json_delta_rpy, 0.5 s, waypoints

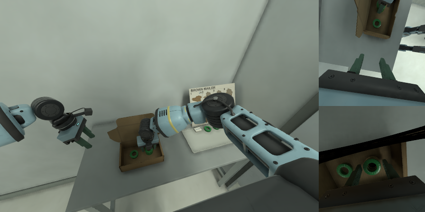R 492 -49 35, 10 0 -99, -1 -100 0, 60. L 494 212 206, 0 -26 -97, -100 1 0, 46. Base. Head -15 37. Camera 134 -22 626, 77 -20 -61, -25 -97 0

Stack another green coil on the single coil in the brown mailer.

{"right": {"position": {"x": -0.4, "y": -35.6, "z": 71.8}, "rotation": {"roll": 0.2, "pitch": 0.4, "yaw": -0.1}}, "left": {"position": {"x": 0.0, "y": 0.2, "z": -0.1}}, "base": {"forward": -0.2, "left": 0.0, "turn_left": 0.0}, "head": {"pan": 0.1, "tilt": 0.0}}
